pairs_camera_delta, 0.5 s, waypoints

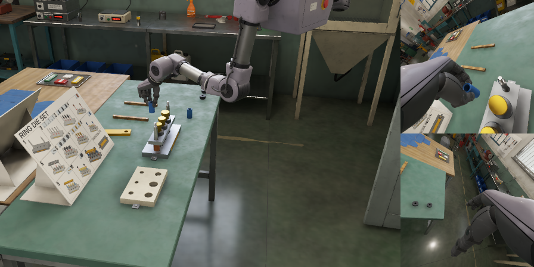R 266 -566 2059, -2 88 48, -77 -32 55, 96, tips 15 -12 123, 26 105 124, 5 106 125, -16 106 122, -40 102 103. L -213 -134 1712, -2 88 48, 65 38 -66, 17, tips 15 -30 124, 22 -62 125, 5 -62 125, -12 -42 56, -28 -39 51. Base. Camera 869, 2 -88 -48

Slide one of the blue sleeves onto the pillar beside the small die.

R: position x=+0 y=+0 z=+0 rotation rx=+0.1 ry=+0.0 rz=+0.0 thumb thumb_x=+0 thumb_y=+0 thumb_z=+0 | L: position x=+22 y=+15 z=-117 rotation rx=+0.2 ry=-15.2 rz=-8.4 grip=-15 thumb thumb_x=+4 thumb_y=-26 thumb_z=-10 index index_x=-1 index_y=+14 index_z=-5 middle middle_x=+0 middle_y=+13 middle_z=-6 ring ring_x=+0 ring_y=+0 ring_z=+0 little little_x=+0 little_y=+0 little_z=+0
